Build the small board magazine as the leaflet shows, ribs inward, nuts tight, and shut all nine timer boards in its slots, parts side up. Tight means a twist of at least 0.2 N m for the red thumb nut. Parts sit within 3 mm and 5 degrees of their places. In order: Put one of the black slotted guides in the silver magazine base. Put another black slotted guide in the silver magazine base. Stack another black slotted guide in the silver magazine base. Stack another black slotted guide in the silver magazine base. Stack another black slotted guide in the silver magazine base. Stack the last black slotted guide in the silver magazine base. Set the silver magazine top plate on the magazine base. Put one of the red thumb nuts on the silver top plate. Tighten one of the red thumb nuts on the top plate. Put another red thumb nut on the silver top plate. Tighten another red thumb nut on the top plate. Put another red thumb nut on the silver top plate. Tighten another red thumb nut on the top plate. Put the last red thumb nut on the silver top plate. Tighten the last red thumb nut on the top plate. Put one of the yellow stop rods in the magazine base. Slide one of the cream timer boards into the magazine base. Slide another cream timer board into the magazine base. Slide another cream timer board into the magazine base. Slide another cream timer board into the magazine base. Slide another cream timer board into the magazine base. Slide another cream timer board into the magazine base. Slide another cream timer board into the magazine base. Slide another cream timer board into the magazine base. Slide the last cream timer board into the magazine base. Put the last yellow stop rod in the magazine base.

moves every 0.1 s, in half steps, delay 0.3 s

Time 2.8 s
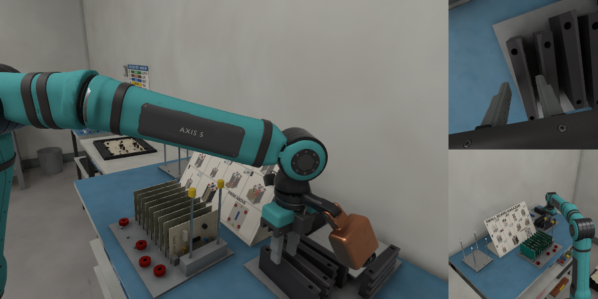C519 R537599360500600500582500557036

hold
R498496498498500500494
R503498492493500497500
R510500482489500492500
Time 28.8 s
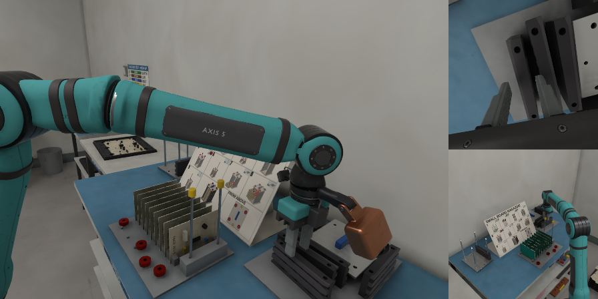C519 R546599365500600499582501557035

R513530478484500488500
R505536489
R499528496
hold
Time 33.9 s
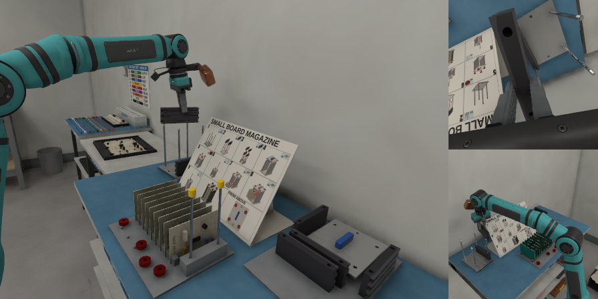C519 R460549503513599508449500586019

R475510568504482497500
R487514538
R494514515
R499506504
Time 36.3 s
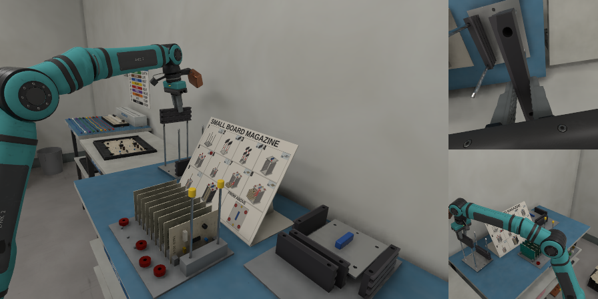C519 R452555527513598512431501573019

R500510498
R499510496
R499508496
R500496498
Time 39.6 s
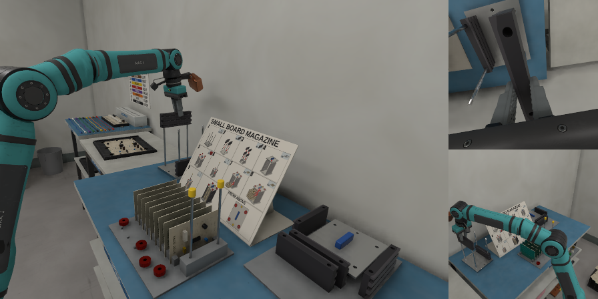C519 R452559527513598512431500573019

R500580498
R500606498
R499622496
R501630496
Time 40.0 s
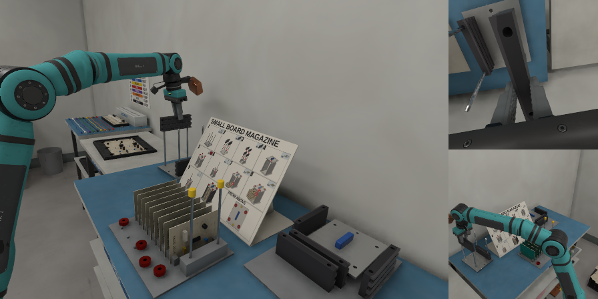C519 R452567527513598512431500573019

R501628496
R499616496
R499598496
R499572496
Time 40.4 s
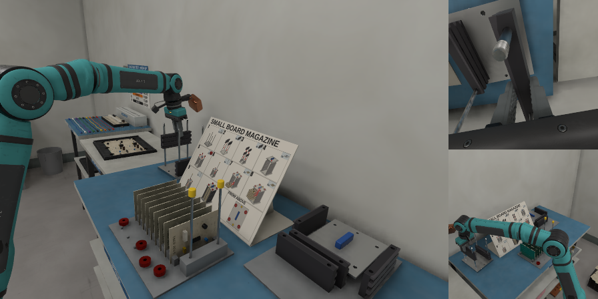C519 R452588527513598512432501573019

R499548496
R499526496
hold
hold
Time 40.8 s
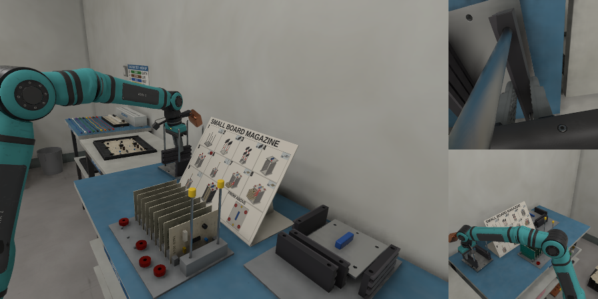C519 R452603527513598512432500573019

R502498498500500500500
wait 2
R500496498500500500514
R500496498500500500511
hold
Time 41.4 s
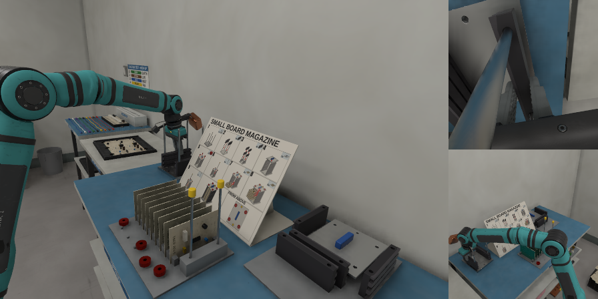C519 R452604527513598512432501573019

R500498498
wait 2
R500484498
R500466498
R500432498
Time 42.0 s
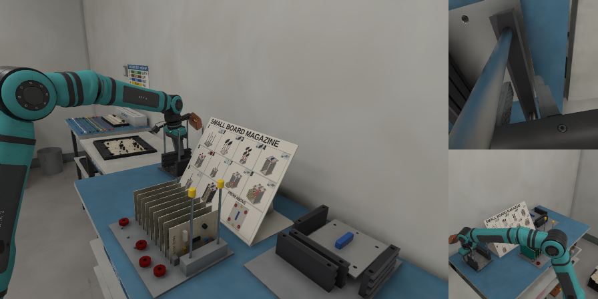C519 R452604527513598512432501573030

R500402498
R501380496
R503372492
R513388476
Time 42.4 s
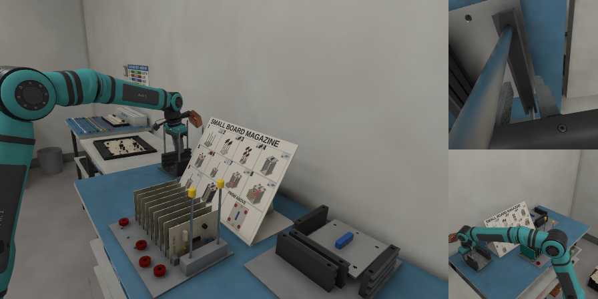C519 R452598527513598512432501573030

R524410454
R542438423498500502500
R558458397498500502505
R571470377498502502500
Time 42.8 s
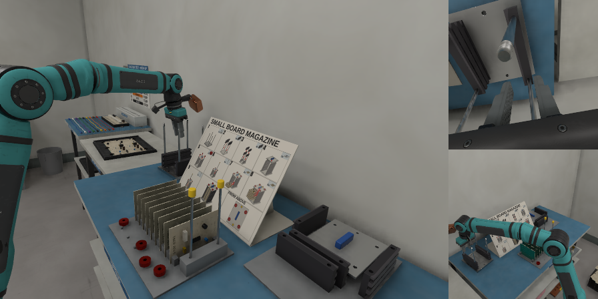C519 R453579525513598512432501573030

R578474364498502502500
R579476359496502503500
R579476357
R579476359496502503500
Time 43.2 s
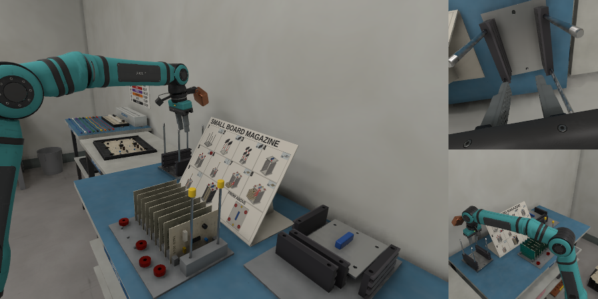C519 R462572509512599511432500573035

R579474357
R581476357496502503500
R581478357
R583480361496502503500
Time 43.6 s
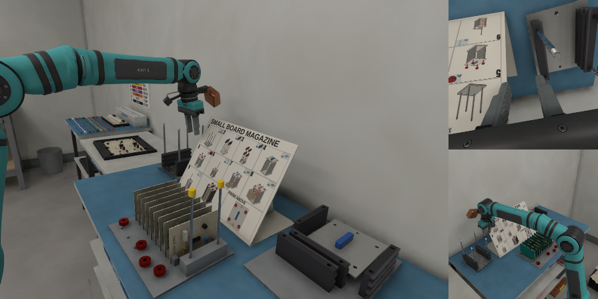C519 R476568486510599510433500574035

R585484363
R588486364496500503500
R592490364496500503500
R594494365496502503500
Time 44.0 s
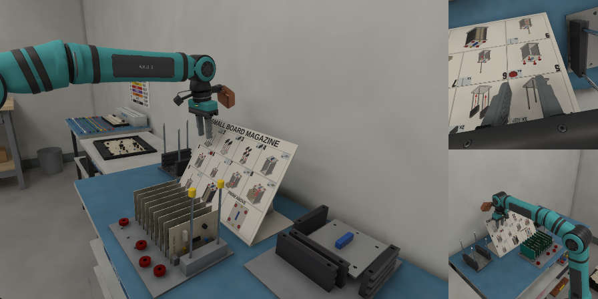C519 R489565463509599508433499574035

R598498369496502503500
R601502372
R603508374496502501500
R606510376494502501500
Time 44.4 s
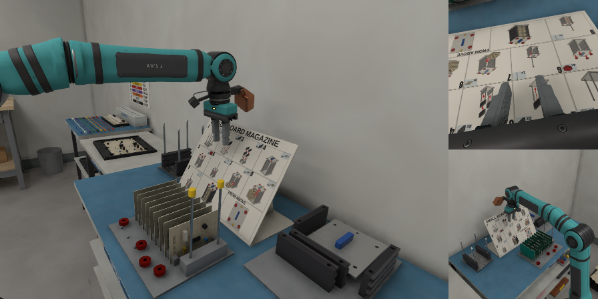C519 R505564441507600507434499575035

R608516380494502503500
R611520383
R613524387496502503500
R613526389
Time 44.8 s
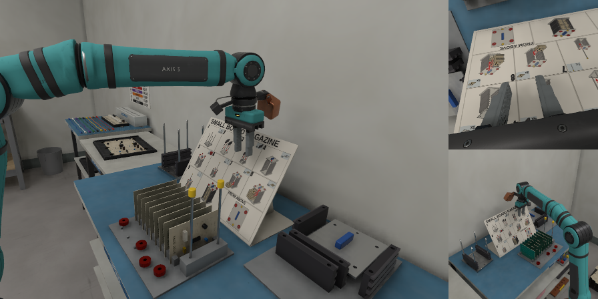C519 R522565420505600506434499575035

R616530393496502503500
R618532394
R619534396496500503500
R619536396496500501500
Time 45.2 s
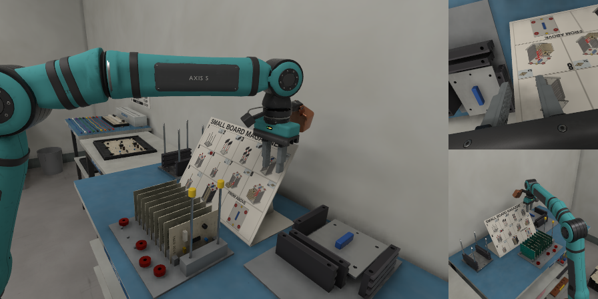C519 R541569401503600504435499576035

R617536396496502501500
R619536398496502501500
R617538398496502503500
R610552406
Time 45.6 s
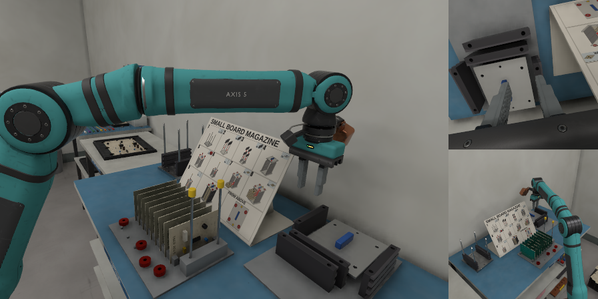C519 R561575384502600503435499576035

R597566413496502503500
R572578435
R548584457
R525572476
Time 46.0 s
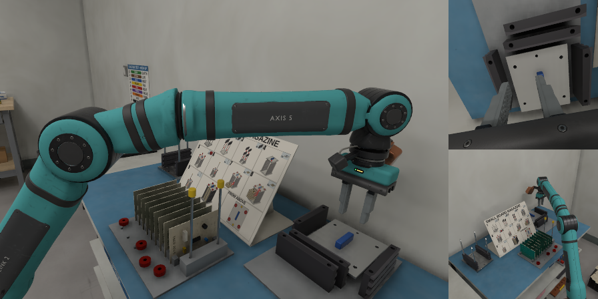C519 R581583368500600501436499577035

R510554488
R501530496
hold
hold
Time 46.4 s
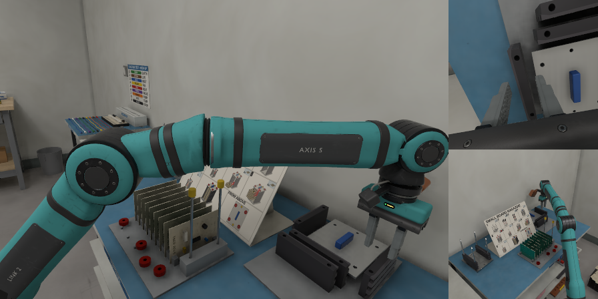C519 R589596361500600500436499577035

hold
hold
hold
R496498501
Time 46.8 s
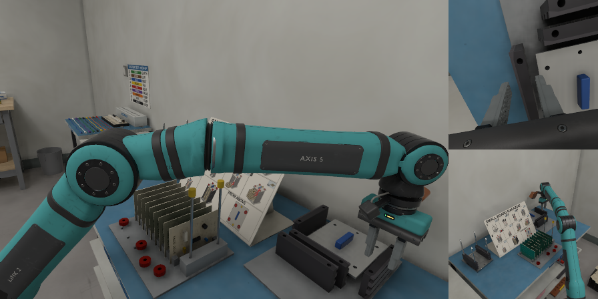C519 R589599360500600500436500577035

R494496501
R494496503
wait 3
R503500504500500500495
R509506505
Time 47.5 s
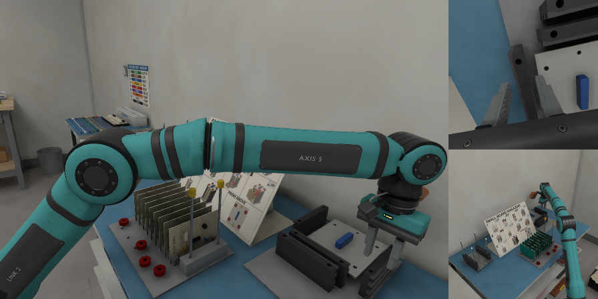C519 R589599361500600500436500577035

R509522507500498500500
R507536503
R500540502
R498534500
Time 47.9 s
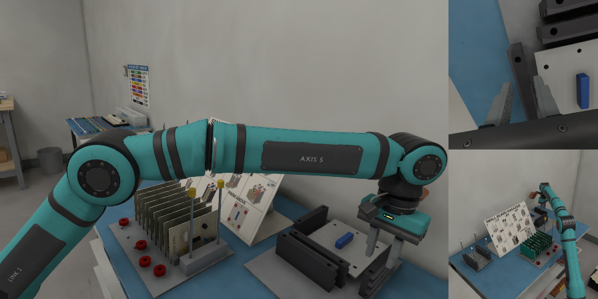C519 R590601361500600500436500577030

R498520500
hold
hold
hold
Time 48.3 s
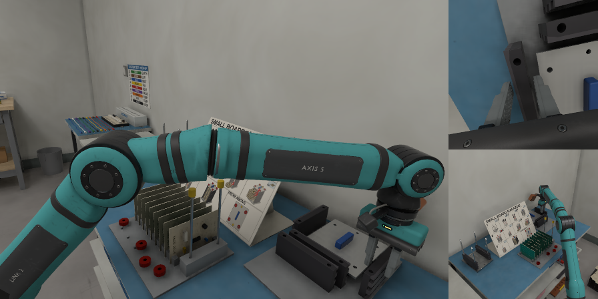C519 R591607362500600500436500577030

hold
R496496499500500500479
hold
hold
hold
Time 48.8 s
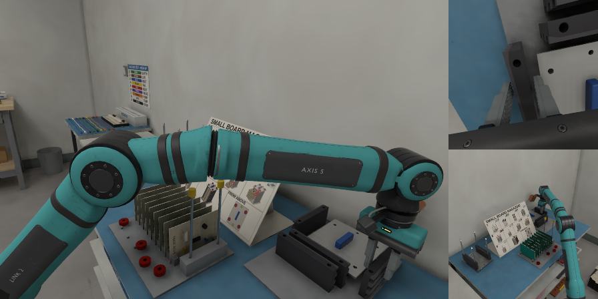C519 R591608362500600500436500577020

R498496500
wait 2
R498484500
R498466500
R498432500
R496400501
R493368505
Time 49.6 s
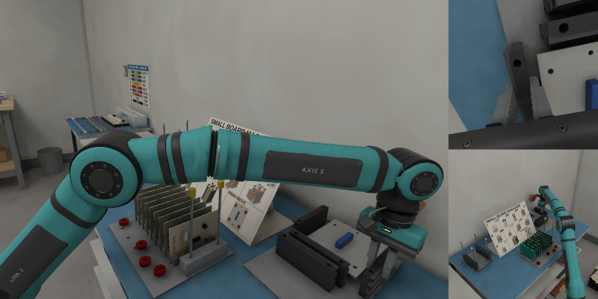C519 R591607362499600500436500577019

R486352512
R468350531
R451358551
R432374574
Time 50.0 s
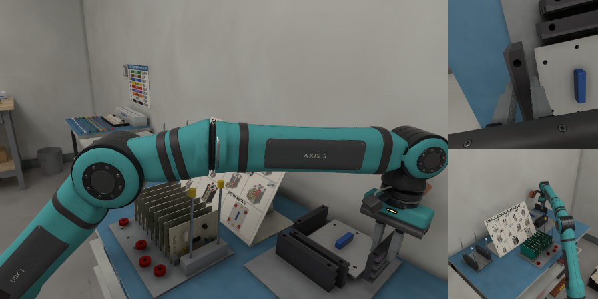C519 R591591362500600500436500577019

R420388590
R413400597500498500500
R411404602
R409406602
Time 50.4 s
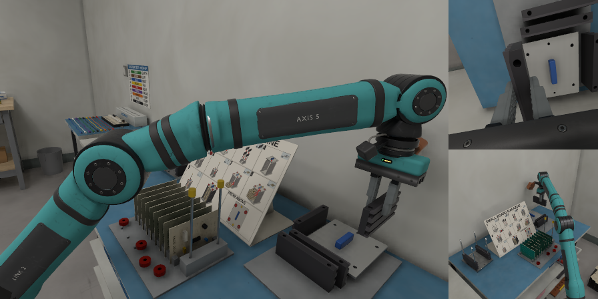C519 R583568371500600500436500577019

R408408604
R406414606
R402420607
R400428609500498500500
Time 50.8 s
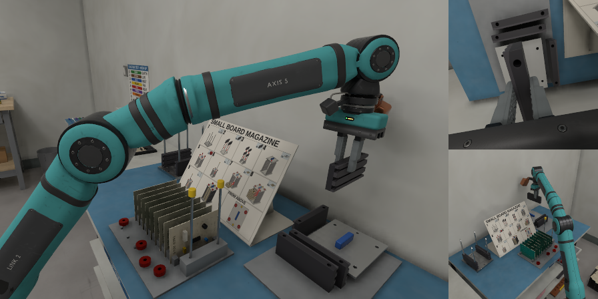C519 R569553388500600500435500576019

R397438612
R395448614
R391456617
R389464617502498500500
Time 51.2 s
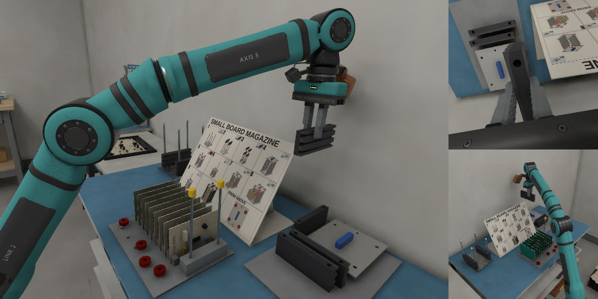C519 R553541406500600499435500576019

R387474617
R387484617
R387492617
R385500617
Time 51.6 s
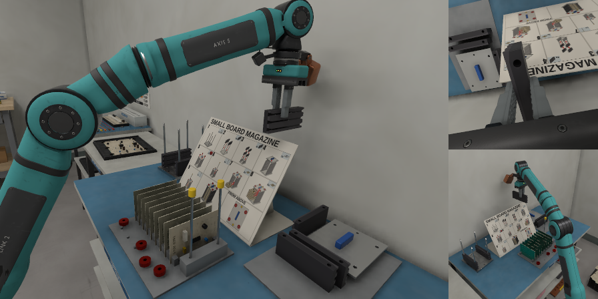C519 R536534425500600499434501575019

R385504617
R385508617502498500500
R385508617
R385508617
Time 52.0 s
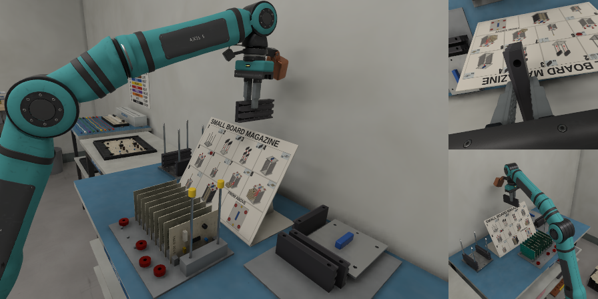C519 R517533445500600499434501575019

R385508617
R385510617
R385510617500498502500
R385508617
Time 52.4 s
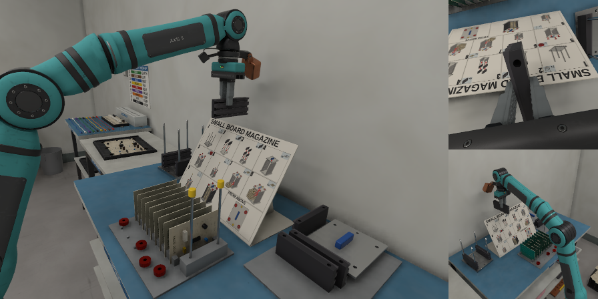C519 R499535464500600500433501574019

R387508617
R387508617
R387510617502498500500
R385510617
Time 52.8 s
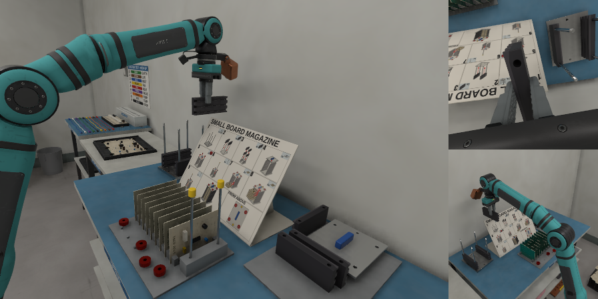C519 R480537483500600499433501574019

R387512615
R394518608
R407530596
R430548575
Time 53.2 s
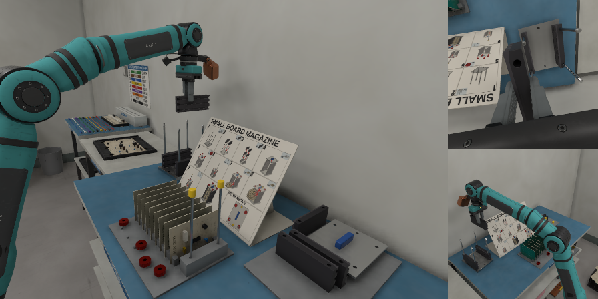C519 R462539503500600499432501573019

R451564551
R474562528
R488550512
R494528503
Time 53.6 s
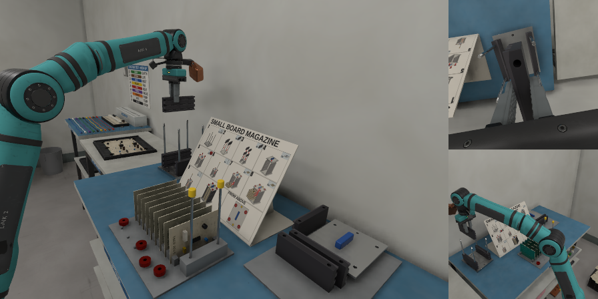C519 R447545518500600499432501573019

hold
hold
hold
hold
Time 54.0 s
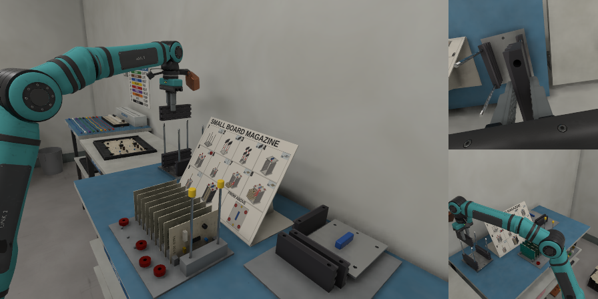C519 R444554521500600500432500573019

hold
hold
R503498493
hold
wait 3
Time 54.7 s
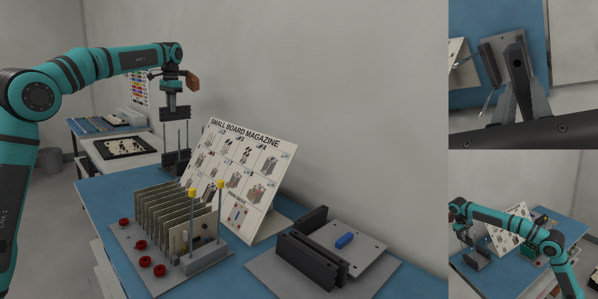C519 R445554521500600500432500573019

hold
R502500498
R502504498502498500500
R502508498
R500510498
R499510496
R499510496
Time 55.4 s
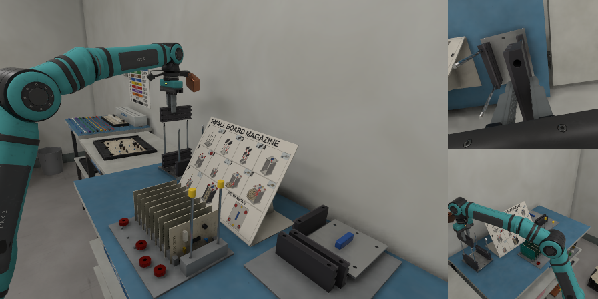C519 R445555521500600500431500573019

R499512496500500500500
R500510498
R500510498
R500510498
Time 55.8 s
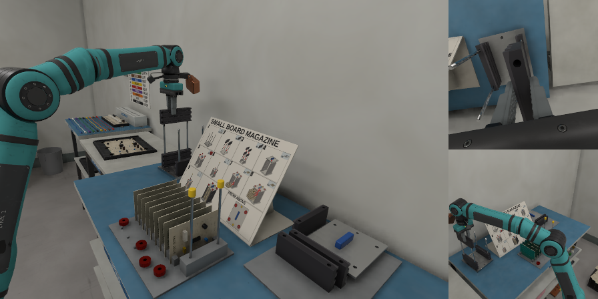C519 R445557521500600501431499573019

R500510498
R499508496
R500496498
hold
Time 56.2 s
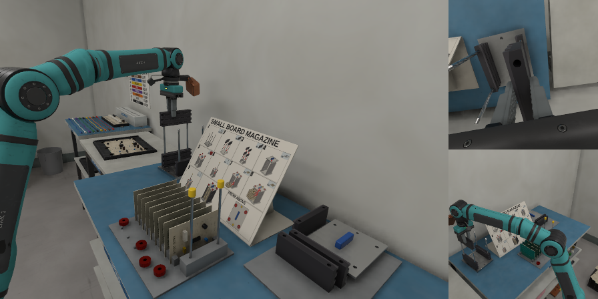C519 R445559521500600500431500573019

hold
hold
R499496496
hold
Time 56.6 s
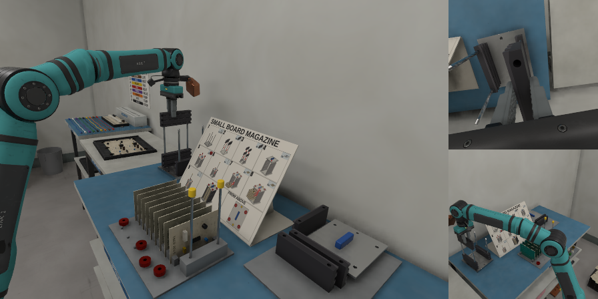C519 R445559521499600500431500573019

hold
R502496498
R502498500
R500498500
hold
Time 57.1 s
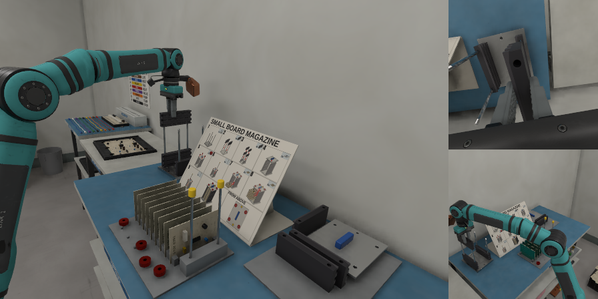C519 R445559521500600500431499573019

R496498499
R495498495
R497496494
R499496492
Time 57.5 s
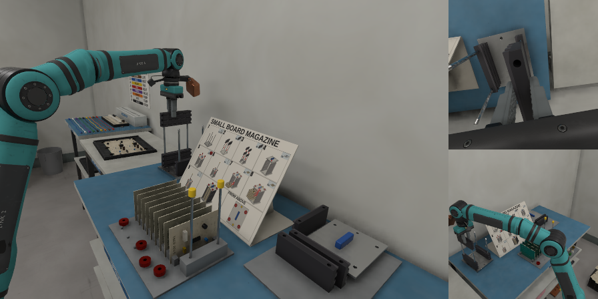C519 R445560521500600500431500573019

R501496492
R503496493
R503496495
R504496497
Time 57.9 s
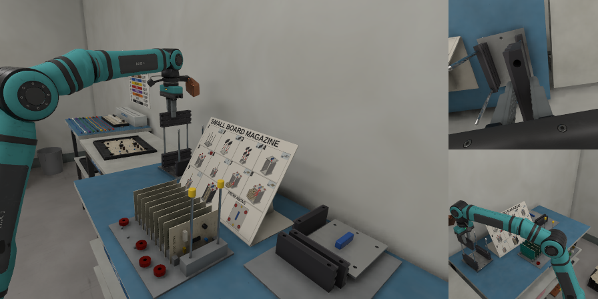C519 R445560521500600501431499573019

R502496500
R502498500
R500502498
R499504496
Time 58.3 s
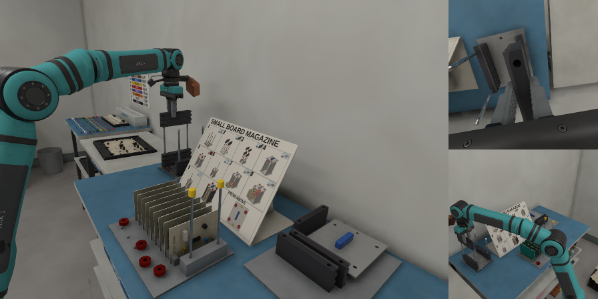C519 R445560521499600501431499573019

hold
hold
hold
R499498496
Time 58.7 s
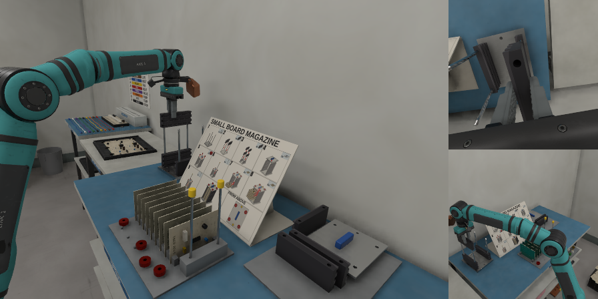C519 R445560521499600500431499573019

R499508496
R499520496
R499546496
R500570498
R500596498
